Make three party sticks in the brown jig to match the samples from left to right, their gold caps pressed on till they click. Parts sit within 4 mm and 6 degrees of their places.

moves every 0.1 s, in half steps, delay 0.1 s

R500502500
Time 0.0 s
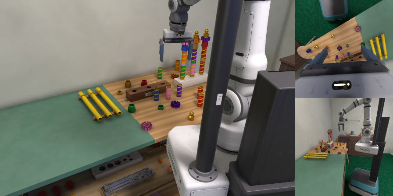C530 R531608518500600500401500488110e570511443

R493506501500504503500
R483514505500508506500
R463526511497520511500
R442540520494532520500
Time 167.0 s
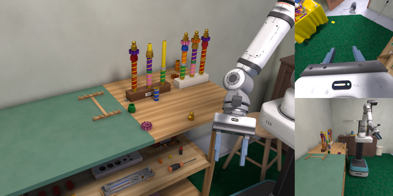C530 R556628385480571432404500528057e620521455

B439523505
B441522505
B443522505
B447521506
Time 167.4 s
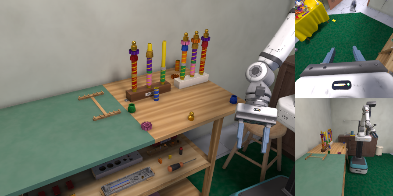C530 R575628398478571433405500531057e642521467

B450520506
B454520508
B458519509
B462518510
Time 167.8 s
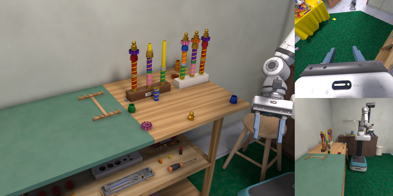C530 R591628408477571433406500533057e660521476

B466518511
B470518512
B475517513
B480517514
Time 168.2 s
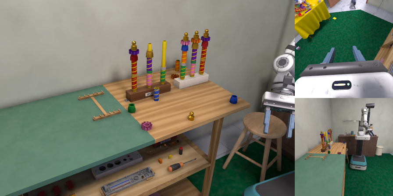C530 R601628414475571433406500534057e672521481

B486517515
B491516516
hold
R499504501
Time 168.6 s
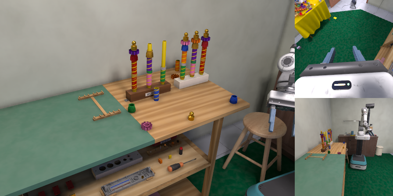C530 R605628415476571433406500534057e677521483

R500502503
R500502500
hold
hold
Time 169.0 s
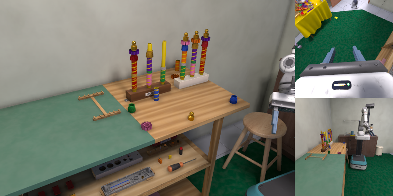C530 R607628413477571433405500532057e677520482

hold
hold
B500500498
B502500491
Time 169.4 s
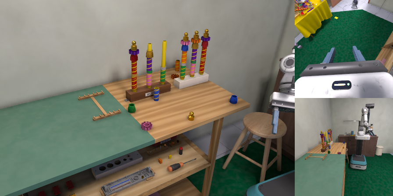C530 R607628413477571433405500532057e677520482

B505500478
R499502501 B507500460
B510499441
R497504503 B513498425
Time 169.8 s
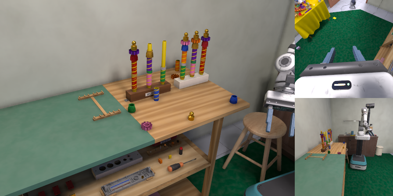C530 R601628417474571434407500536057e674520483

R497504503 B516497411
B519496399
B521495390
R499502501500502500500 B522494385
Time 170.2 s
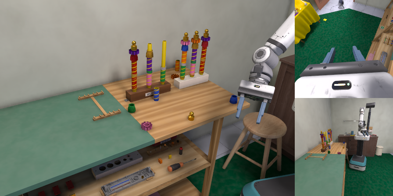C530 R581628438464571439414500551057e665521489

B522492385
R500502503 B523489391
B520490401
B517488414
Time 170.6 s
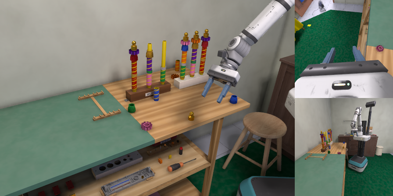C530 R558629476448571451432500573057e654520502

R501502496 B516483439
R499504501 B512482453
R501500496500498500500 B510480466
R503500494 B507478482
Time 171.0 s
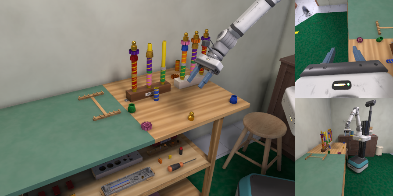C530 R549628503440571462446500584057e648521513

hold
hold
R503500497
hold
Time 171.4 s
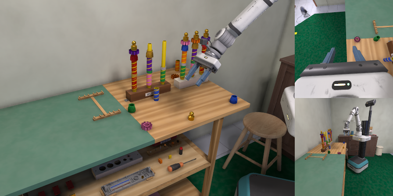C530 R548628506440571462447500585057e646521515

hold
hold
R501502499
hold
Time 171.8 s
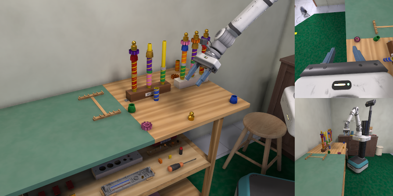C530 R548628506440571462447500585057e646521515

hold
hold
R497498514500502500500 B500500500
R492494532501504501500
R486488566501508501500
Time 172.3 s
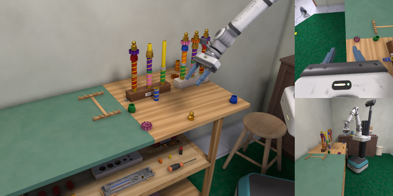C530 R547628507440571463448500585057e646521515

R480482592503512503500
R477476620504516501500
R476472634506518503500
R478470644506518503500
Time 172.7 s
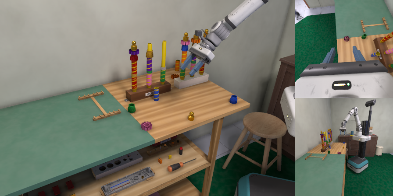C530 R544623528436571470455497589057e646521520

R479470645504520504500
R479468645504520504500
R482468643506520506500
R483466644504520507500
